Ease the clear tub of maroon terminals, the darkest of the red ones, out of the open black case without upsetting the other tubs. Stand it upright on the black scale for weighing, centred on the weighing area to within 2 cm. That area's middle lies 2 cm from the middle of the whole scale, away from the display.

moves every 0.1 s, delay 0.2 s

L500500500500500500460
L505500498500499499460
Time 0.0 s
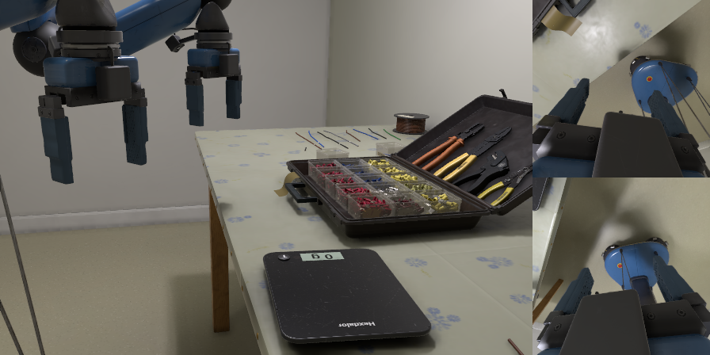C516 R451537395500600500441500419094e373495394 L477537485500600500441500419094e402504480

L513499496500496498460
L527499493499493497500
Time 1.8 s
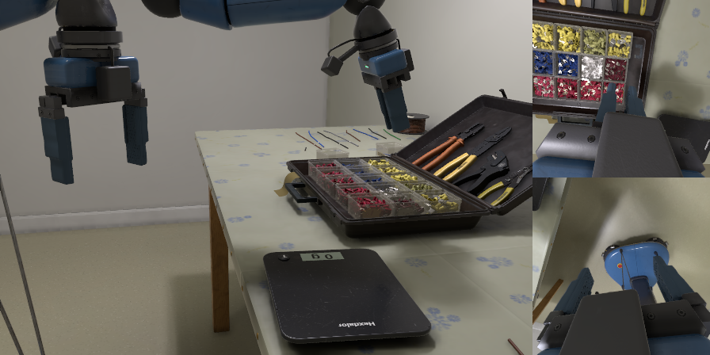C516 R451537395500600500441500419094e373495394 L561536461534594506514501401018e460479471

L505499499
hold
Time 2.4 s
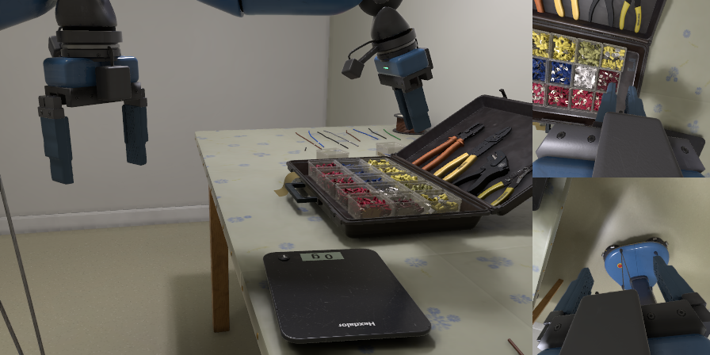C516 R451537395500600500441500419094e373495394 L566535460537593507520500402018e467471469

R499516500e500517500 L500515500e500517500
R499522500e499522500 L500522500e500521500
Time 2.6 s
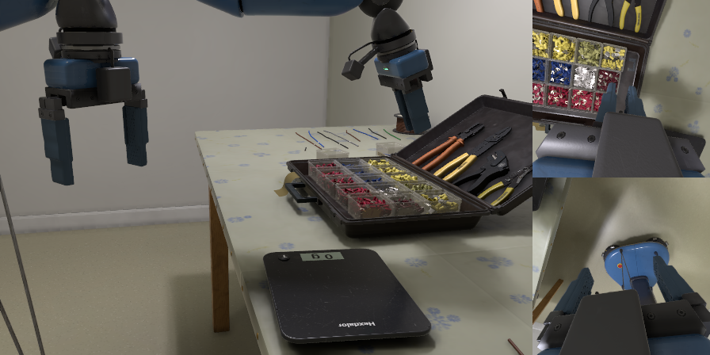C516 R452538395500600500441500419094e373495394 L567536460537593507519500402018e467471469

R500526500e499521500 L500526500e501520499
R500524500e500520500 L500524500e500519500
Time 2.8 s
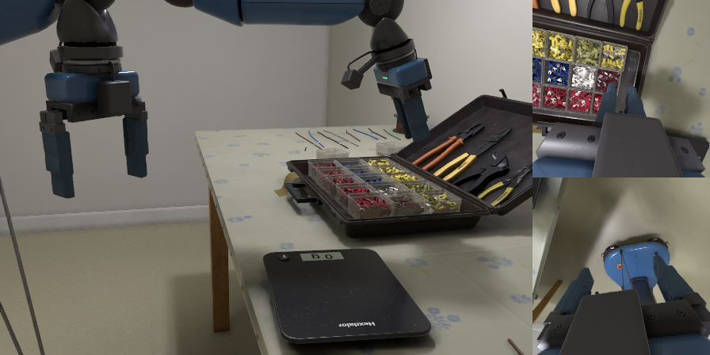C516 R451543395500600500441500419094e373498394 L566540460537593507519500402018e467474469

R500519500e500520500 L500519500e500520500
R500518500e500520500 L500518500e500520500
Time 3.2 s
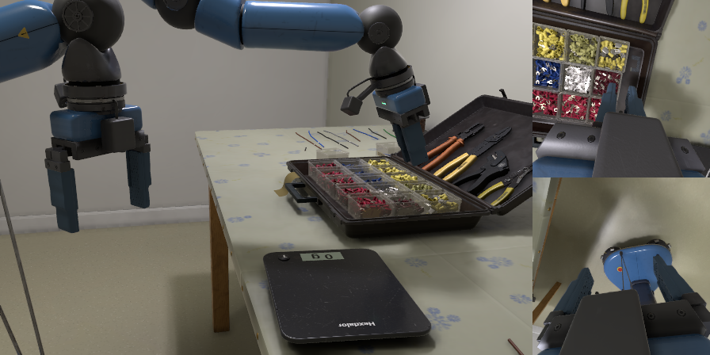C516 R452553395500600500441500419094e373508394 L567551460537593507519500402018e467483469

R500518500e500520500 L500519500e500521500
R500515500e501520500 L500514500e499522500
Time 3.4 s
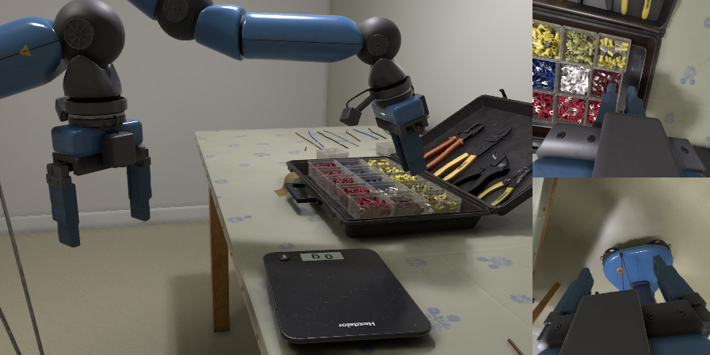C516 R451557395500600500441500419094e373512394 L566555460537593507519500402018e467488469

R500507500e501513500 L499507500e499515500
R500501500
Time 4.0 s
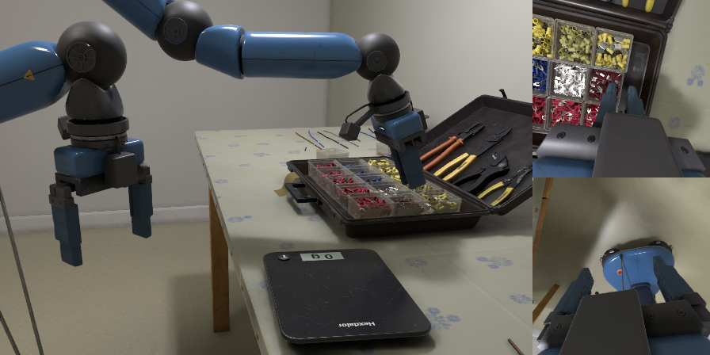C516 R451562395500600500441500419094e373520394 L566560460537593507519500402018e467496469

L500509499
L500514498
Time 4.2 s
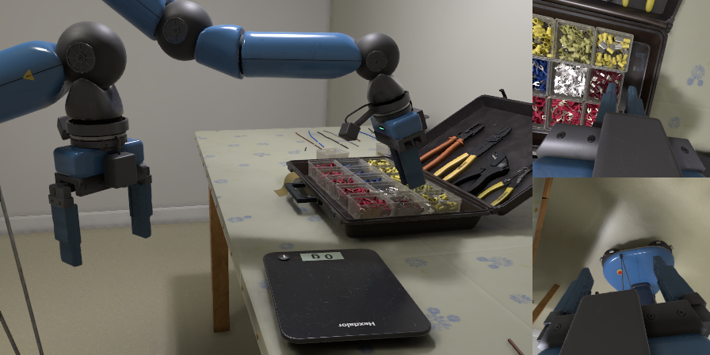C516 R451562395500600500441500419094e373520394 L566560460537593507519500402018e467496469

L500517498
L500515499
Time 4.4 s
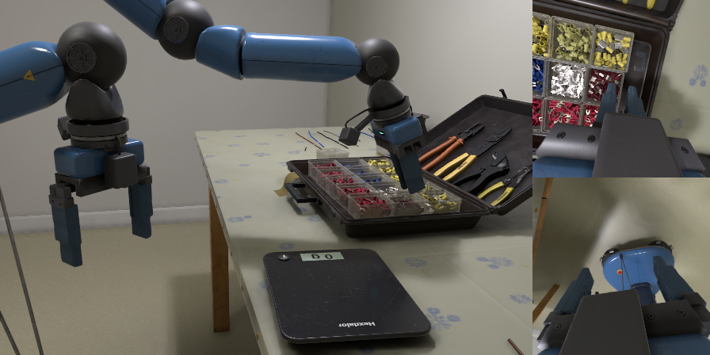C516 R451562395500600500441500419094e373520394 L567563459537593507519500402018e467496468

L500511500501500499495
L500509500
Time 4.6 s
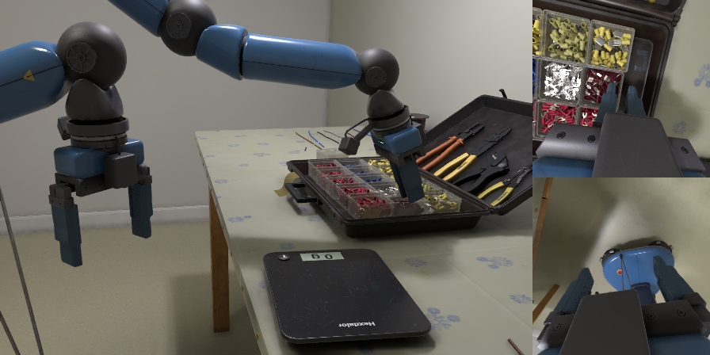C516 R451562395500600500441500419094e373520394 L566567459536593507519500402018e468494468

L499508500500500500500
L500504500
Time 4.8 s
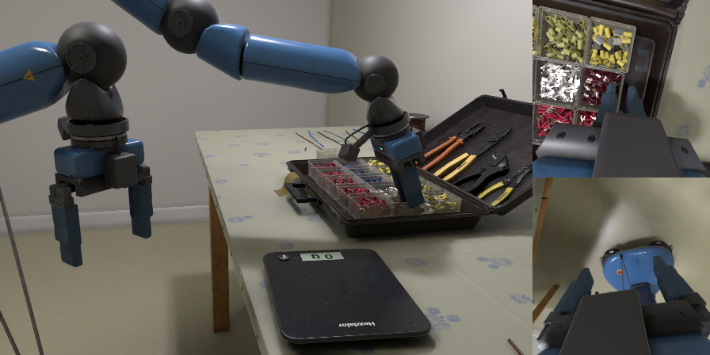C516 R451562395500600500441500419094e373520394 L567569459537593508519501402018e469493468

hold
L500499500500500500496
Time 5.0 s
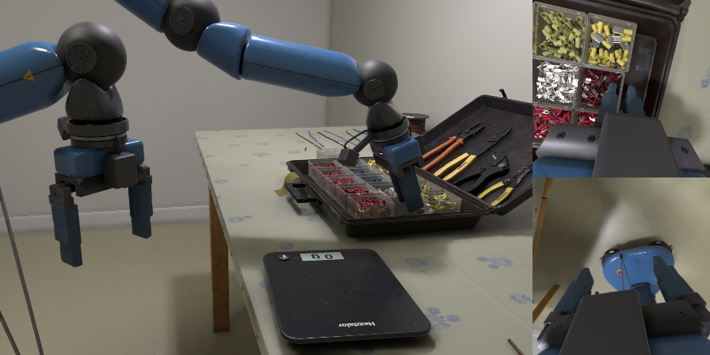C516 R451562395500600500441500419094e373520394 L566571459537593508519501402013e470492467

hold
L499500500500500500497
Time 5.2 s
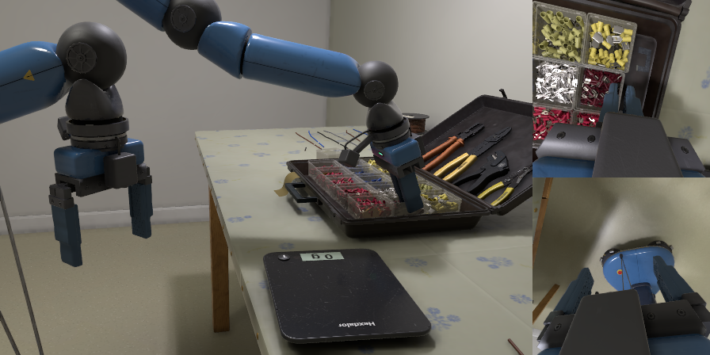C516 R451562395500600500441500419094e373520394 L567571459537593508519500402008e470491467

hold
L500500500500500500497
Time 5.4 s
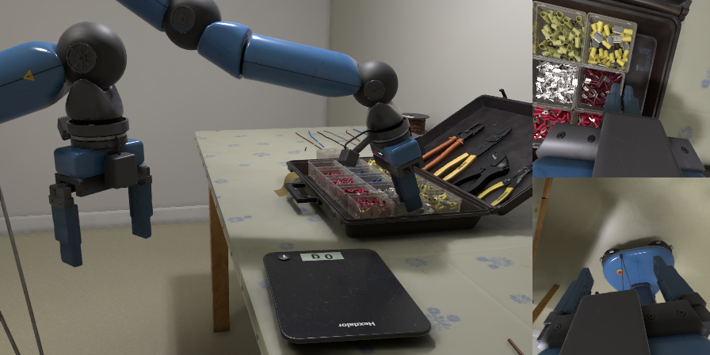C516 R451562395500600500441500419094e373520394 L567571459537593508519500402003e470492467

hold
hold
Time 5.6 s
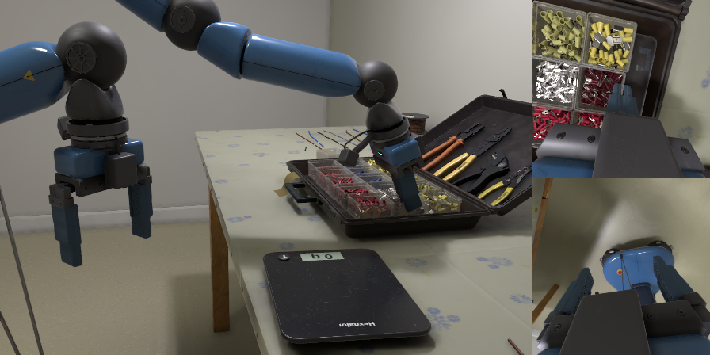C516 R451562395500600500441500419094e373520394 L566571459537593508519500402003e470492467

L500500501500500500505
L500498501
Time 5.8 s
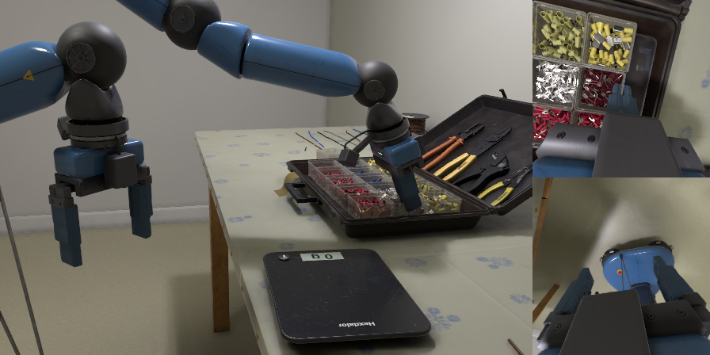C516 R451562395500600500441500419094e373520394 L567571459537593508519500402003e470491467

L500493500
L500487500
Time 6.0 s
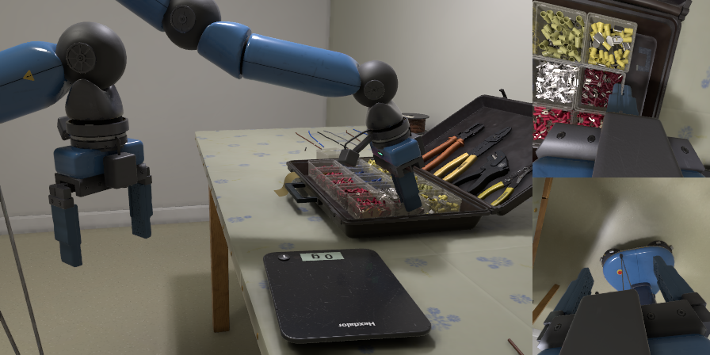C516 R451562395500600500441500419094e373520394 L567571459537593508519500402003e470492467

L500483500
L500481500
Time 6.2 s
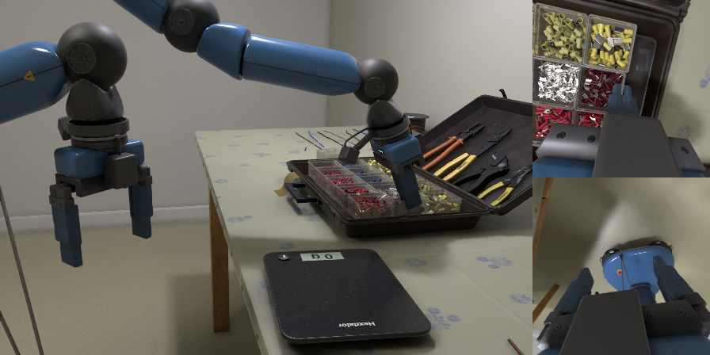C516 R452562395500600500441500419094e373520394 L567569459537593508520500402003e469493468

L500480500
L500482500
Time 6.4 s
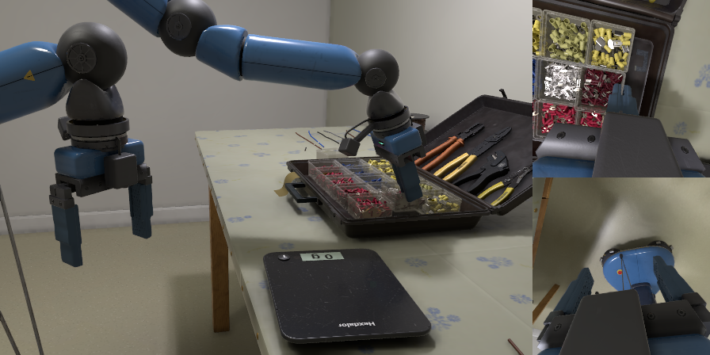C516 R451562395500600500441500419094e373520394 L567565459537593508519500402003e468494468

L499486500
L500489500
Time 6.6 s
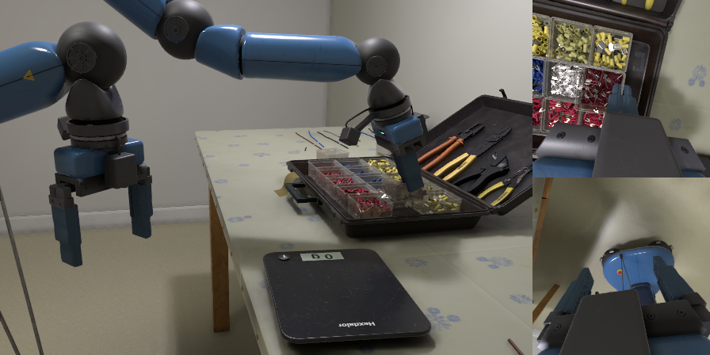C516 R451562395500600500441500419094e373520394 L567561459537593508519500402003e467495468

L500494500
hold
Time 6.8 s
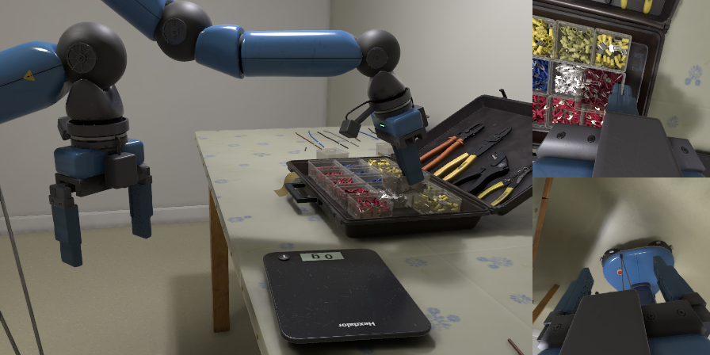C516 R451562395500600500441500419094e373520394 L566558459537593508520500402003e466496468

hold
hold
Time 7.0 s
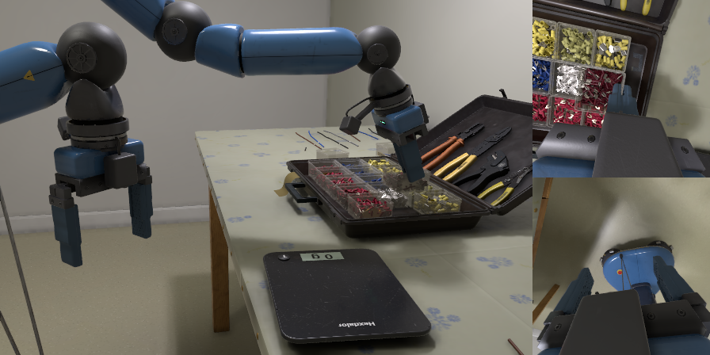C516 R451562395500600500441500419094e373520394 L567557459537593508519500402003e466496468

hold
L496499494500503500500
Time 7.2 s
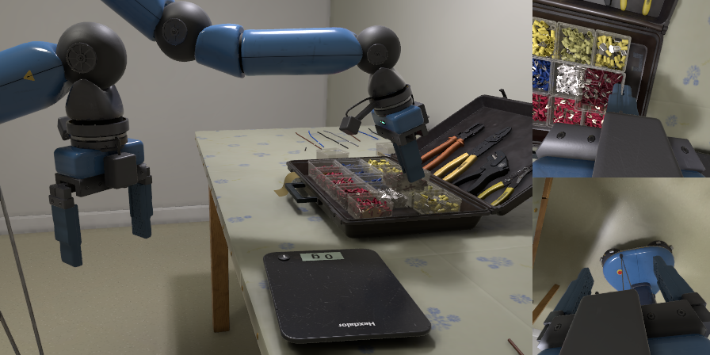C516 R451562395500600500441500419094e373520394 L567557459537593508519500402003e466496468

L491499486500506500500
L485500475500511500500
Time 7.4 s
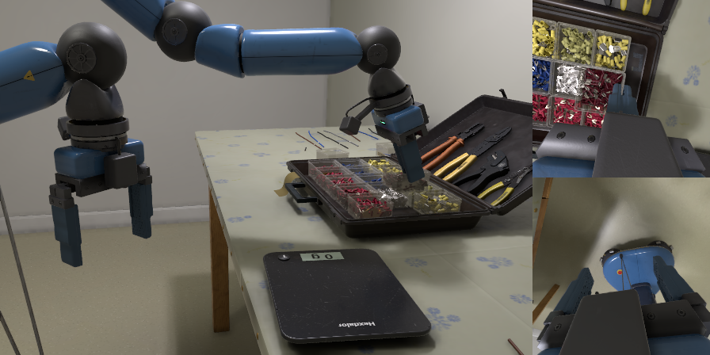C516 R451562395500600500441500419094e373520394 L566557459537593507519500402003e466496468

L480500466500516500500
L476499460500518500500
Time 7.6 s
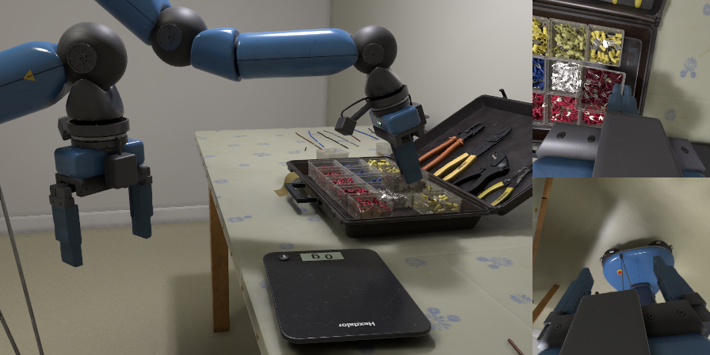C516 R451562395500600500441500419094e373520394 L564557455537593505513500401003e464498467

L474499459500519500500
L474500459500519500500
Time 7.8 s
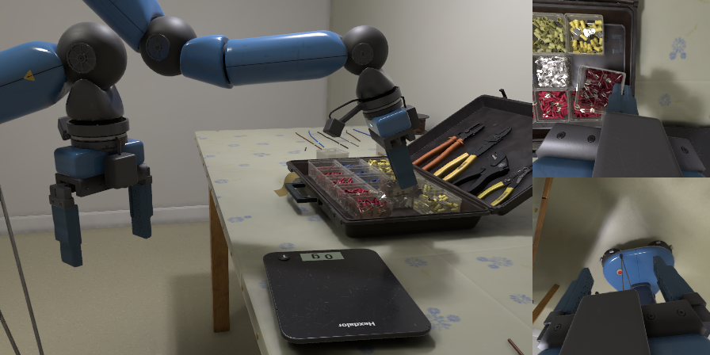C516 R451562395500600500441500419094e373520394 L559557447538593500500500400003e460502466

L475500459500519500500
L475499458500519500500
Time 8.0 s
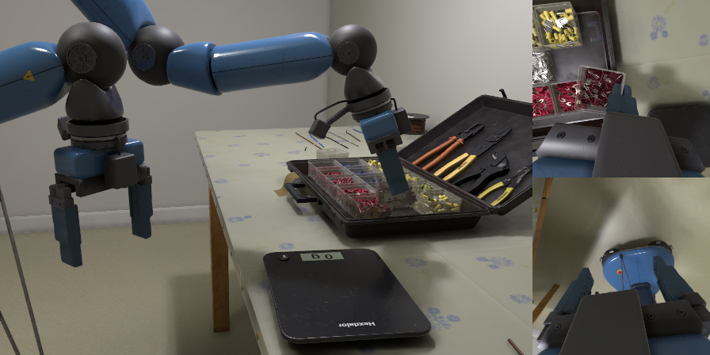C516 R451562395500600500441500419094e373520394 L553557438537593495485500401003e456506464

L474500458500519500500
L474500459500519500500
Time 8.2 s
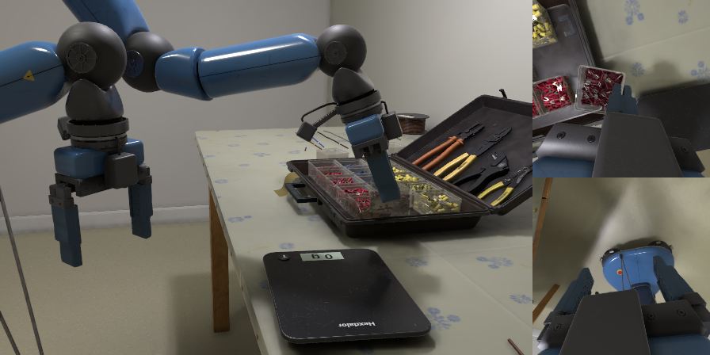C516 R451562395500600500441500419094e373520394 L548557428536593489471500404003e452509462

L474499459500519501500
L474499459500519501500
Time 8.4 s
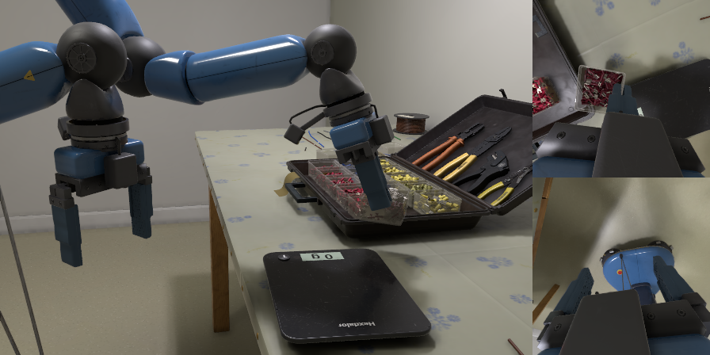C516 R451562395500600500441500419094e373520394 L542558419534593484457501410003e449510459

L473500459500519500500
L473500458499518500500
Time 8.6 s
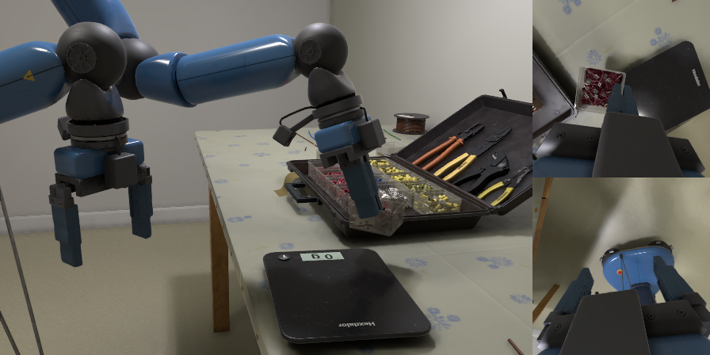C516 R451562395500600500441500419094e373520394 L536557410531593480444500417003e447511457

L472502457499515500500
L474508459500509500500
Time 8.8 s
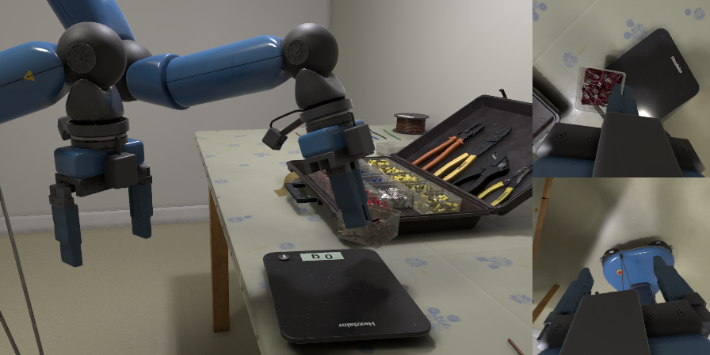C516 R451562395500600500441500419094e373520394 L530558401528593475433500426003e445512455

L477514464
L485517477
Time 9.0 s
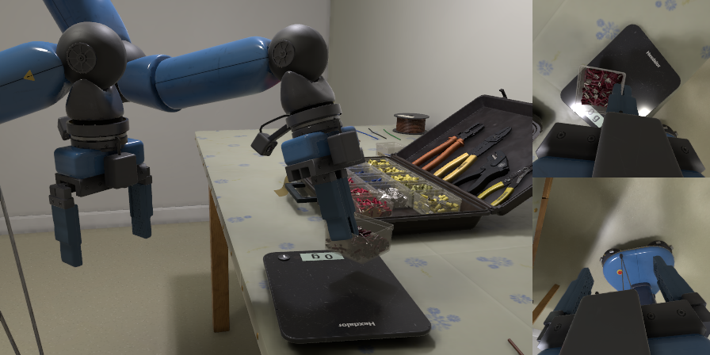C516 R451562395500600500441500419094e373520394 L524559391525593472426500433003e443512452

L493517490
L498513498
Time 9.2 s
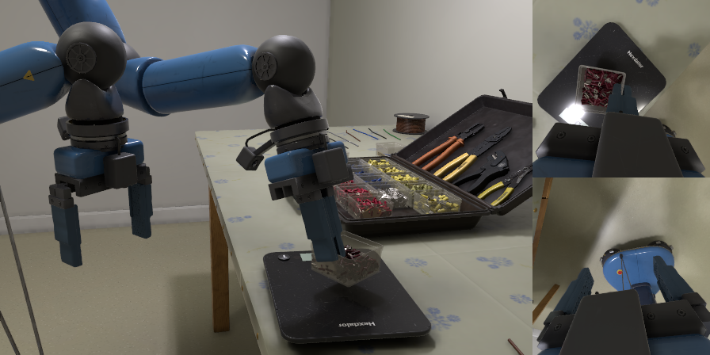C516 R451562395500600500441500419094e373520394 L519562384525593472425500434003e441511449

L500509501
hold
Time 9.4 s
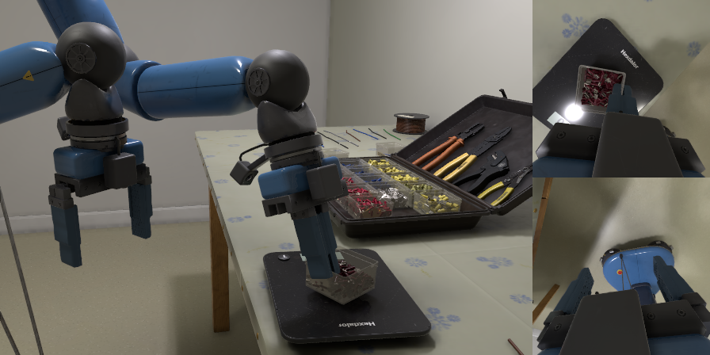C516 R451562395500600500441500419094e373520394 L518566383524593472425500434003e440512448

hold
L500500500
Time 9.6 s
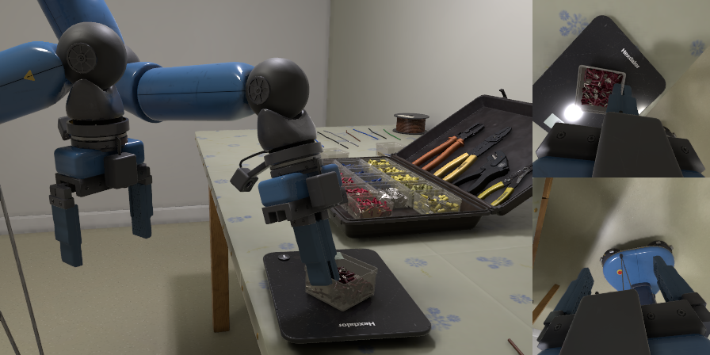C516 R451562395500600500441500419094e373520394 L518568383525593472425500434003e440512448

hold
hold
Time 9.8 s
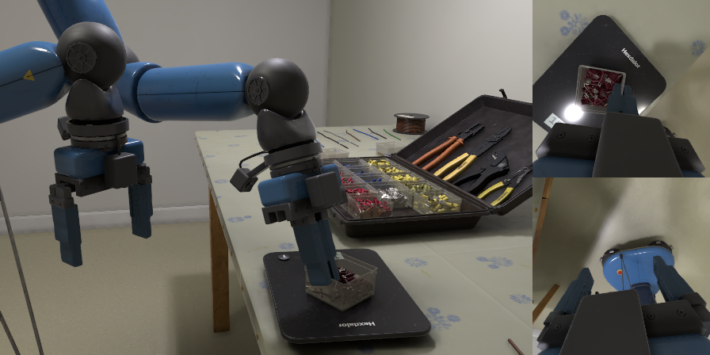C516 R451562395500600500441500419094e373520394 L518568383525593472425500434003e440512448

hold
L500501500500500500515
